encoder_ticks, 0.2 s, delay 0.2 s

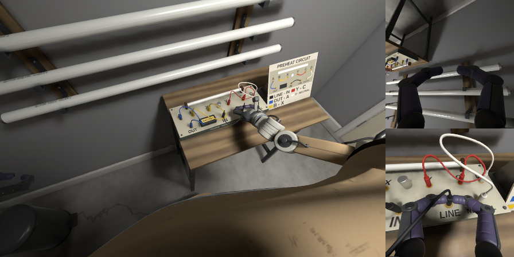R joints 1 43 -42 86 25 -26 141, 456 -419 817, 84 -15 -52, -17 -99 1, 6, tips 0 -12 129, 0 11 130. L joints 14 97 -39 139 -27 -22 5, 343 348 1010, 58 -27 -77, 42 91 0, 25, tips 0 21 130, 0 -20 131. Torso joints 588. Base. Head -21 59. Camera 77 -23 1441, 48 -18 -86, -35 -94 0
2055,2537,1568,3030,2334,1757,3651,6,0,-12,129,0,11,130,2204,3147,1607,3627,1746,1795,2099,25,0,21,130,0,-20,131,588,0,0,2048,1812,2721

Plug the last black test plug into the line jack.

2057,2515,1561,2992,2345,1784,3643,0,0,3,120,0,-12,114,2205,3145,1610,3626,1742,1796,2101,25,0,21,130,0,-20,130,588,0,0,2048,1812,2721
